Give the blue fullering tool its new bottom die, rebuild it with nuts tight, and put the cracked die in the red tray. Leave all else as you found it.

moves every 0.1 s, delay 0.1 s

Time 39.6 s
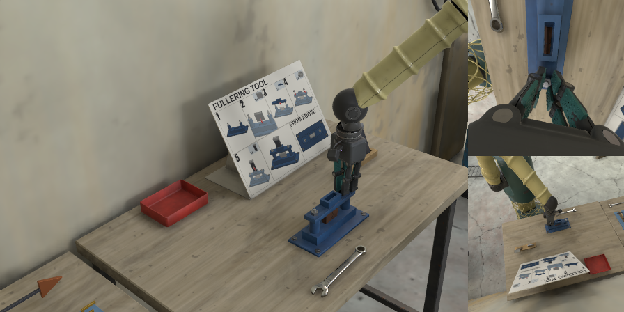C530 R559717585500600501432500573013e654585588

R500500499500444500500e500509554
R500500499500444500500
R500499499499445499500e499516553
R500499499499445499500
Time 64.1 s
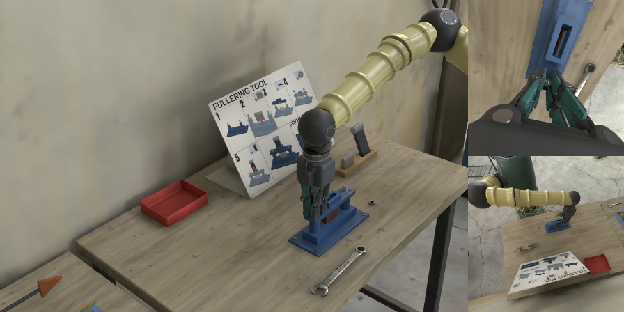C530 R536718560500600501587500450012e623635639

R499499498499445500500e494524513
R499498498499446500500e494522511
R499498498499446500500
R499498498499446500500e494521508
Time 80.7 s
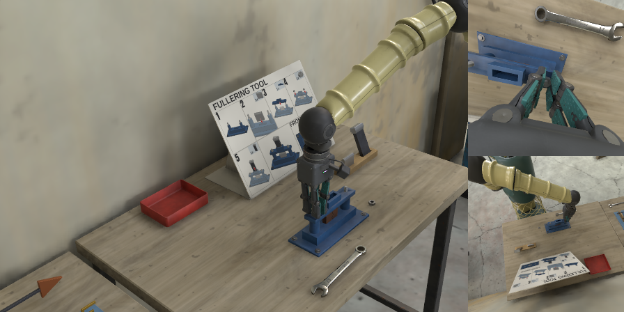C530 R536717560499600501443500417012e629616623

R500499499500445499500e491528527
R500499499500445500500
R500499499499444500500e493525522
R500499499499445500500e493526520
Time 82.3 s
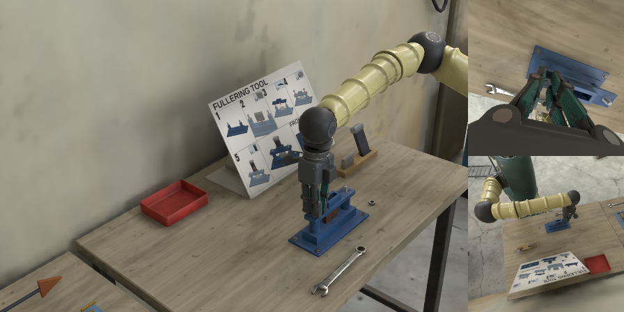C530 R536716561500600501556500583012e619651646

hold
hold
R500499499499522500515
R500499499499544500513e503486495
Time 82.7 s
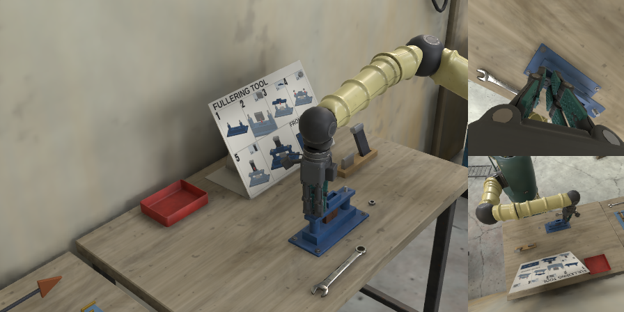C530 R536716561500600500545500589012e619652647

R500499499500552500500e503485494
R500500500500552500500
R500500500500553500500e505481493
R501499500500554500500
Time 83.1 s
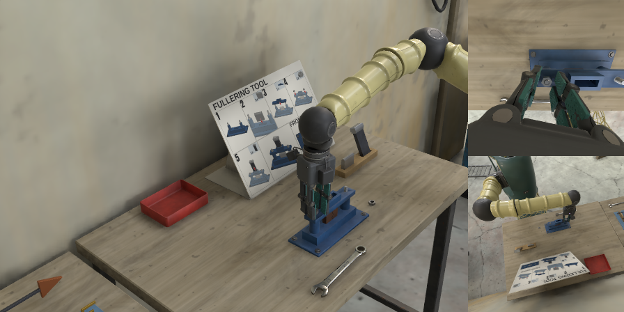C530 R536716560500600500595500532027e621644644

R500500500500555500500e505481491
R500499500500555500500
R500500500499554500500e506480489
R500499499500554500500e506480489
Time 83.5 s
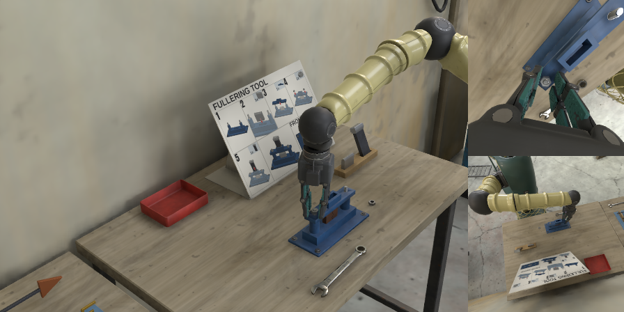C530 R536716560500600501588500453026e623635639

R501499500500554500500
R500500500500555500500e507477485
R500500499500554500500
R500500500500554500500e507477481
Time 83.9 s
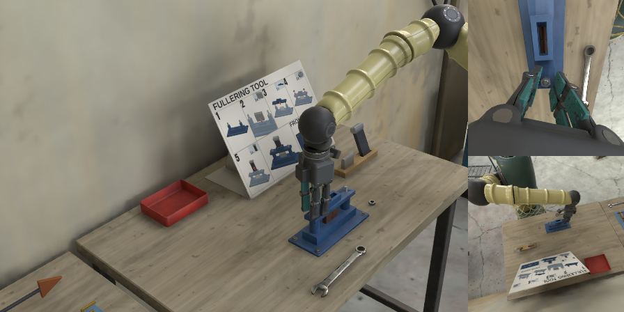C530 R536716560500600500536500407026e625628634

R500499500500555500500e508477481
R501499500500555500500
R500499500500554501500e508476476
R500499499500554501500
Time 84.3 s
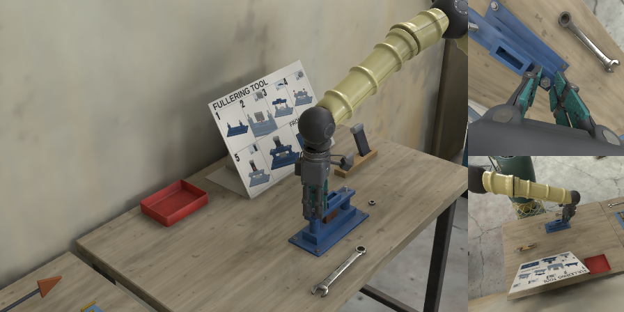C530 R536716560500600500447500415026e629615622

R500500500500554500500e508478471
R500500500500554500500
R500500500500554500500e508479467
R500499500500555500500
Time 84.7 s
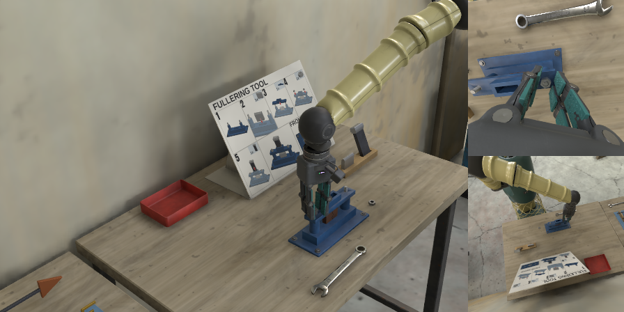C530 R536717560500600500402500481026e632605608

R500499500500554500500e507482464
R500499500500554500500
R500500500500555500500e507486460
R501500500500552500481
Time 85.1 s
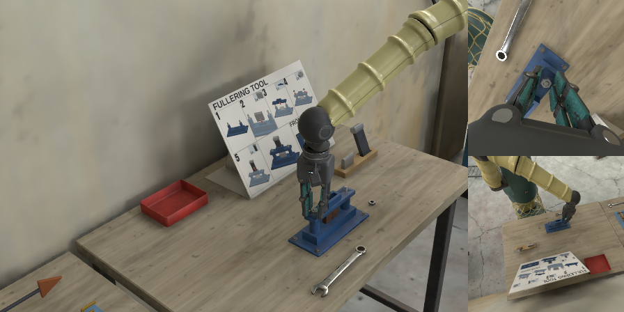C530 R536716560500600500419500559026e635598592

R500500500501517501500e503496487
R500499500501473500500
R500500501500449500500e494512540
R500500501499444500500
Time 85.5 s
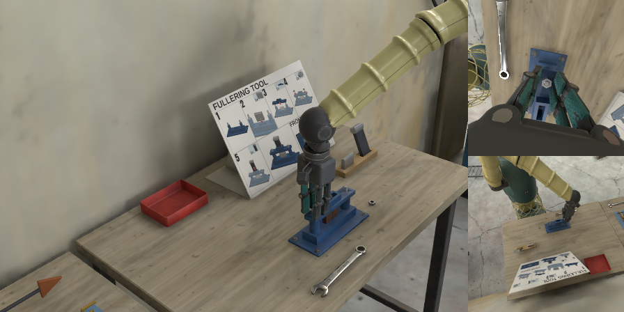C530 R536716560500600501420499561025e635599595

R500500499500444500500e492518543
R501499499500445499500
R501499499500445499500e491522538
R501499499499444500500
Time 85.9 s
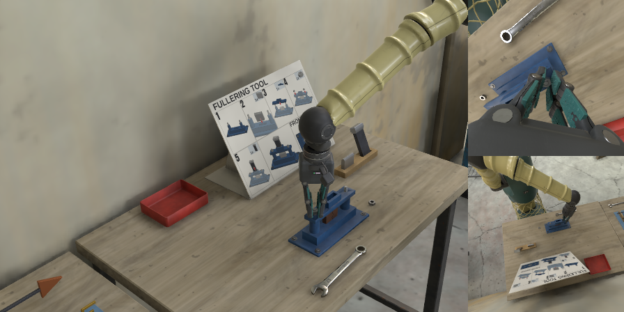C530 R536716560500600501402500482012e631607612

R501499499499444500500e492525535
R500499499500444499500
R500499499500444499500e491527529
R500499499499444499500
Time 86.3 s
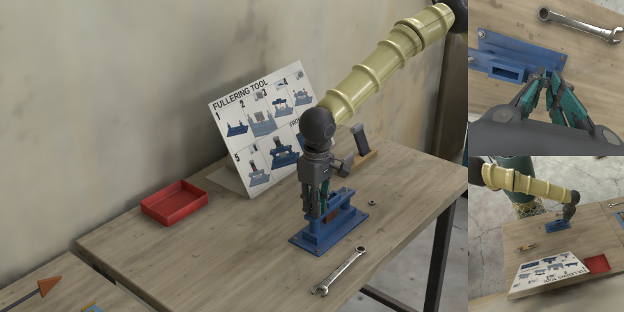C530 R536716560500600501448501415012e628618625

R501499499499445499500e492526525
R501499499500444500500
R501499499500444500500e492526520
R500499499500444500500
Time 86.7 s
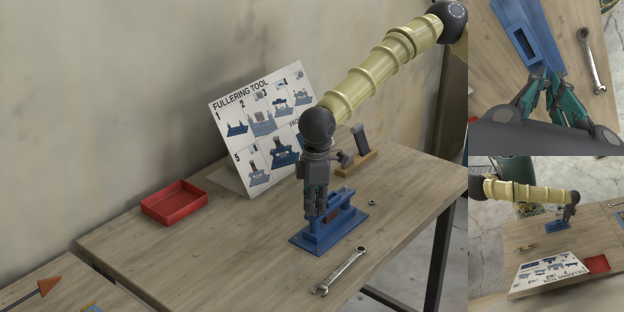C530 R536716560500600501529501404012e625629635

R500499499499446499500e493525516
R500499499500446499500e493524514
R500499499500446500500
R500499499500447500500e495521512
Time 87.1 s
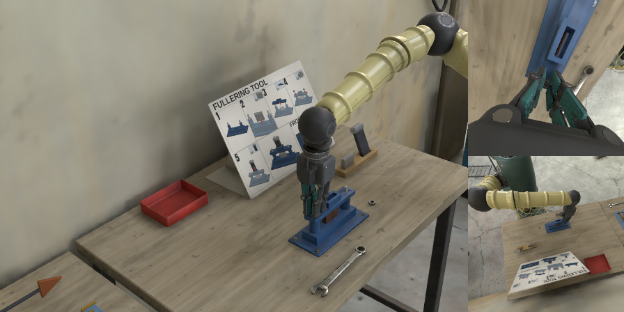C530 R536716560500600501585500447012e623636639

R500499499500447500500
R500499499499447500500e495521510
R500498499500447500500e495521509
R500498499500447500500
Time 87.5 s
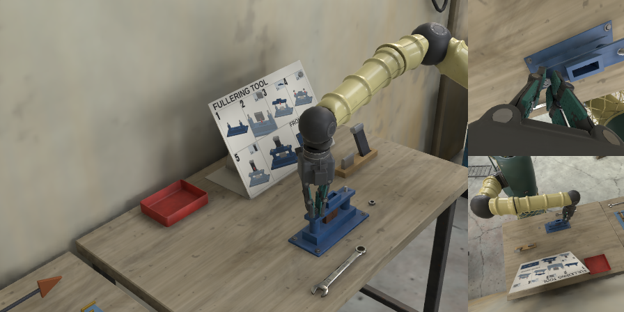C530 R536716561500600501594500533012e620647645

R500497499500447500500e496518507
R500497499500447500500
R500496499500447499500e496516504
R500496499500447500500e496516504
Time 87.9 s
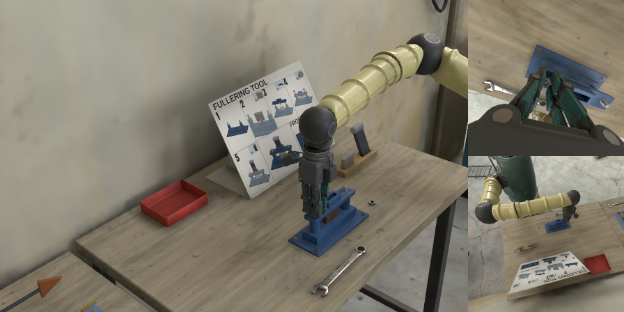C530 R536716561500600501551500586012e619652647

R500495499500447500500e496516504
R500495499500447500500e496514503
R500499498500451500500e497512502
R500501499500471499500
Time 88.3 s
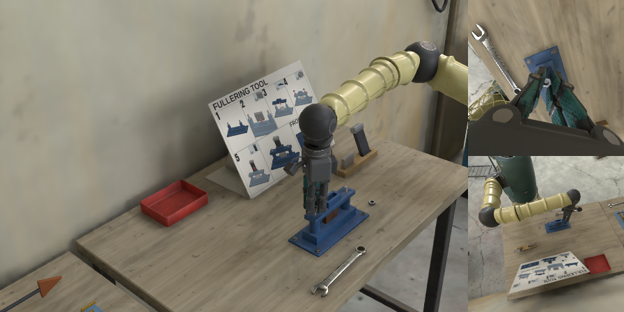C530 R536715560500600500466500594012e617660649

R501500499500490500500
hold
hold
R499490496500504500500
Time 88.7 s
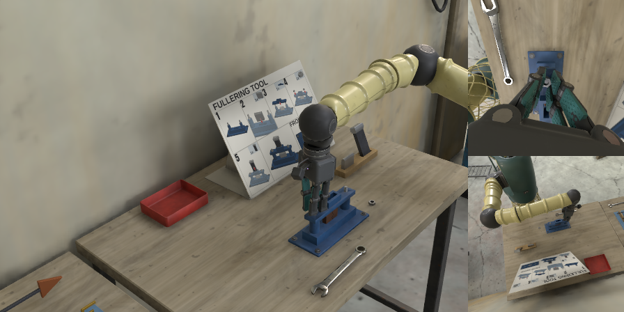C530 R536715560499600500450499587012e617661649

R498482492500510500500
R496485481500523500500e493488484
R494496472500536500500e488491477
R491502468500542500500e487488472
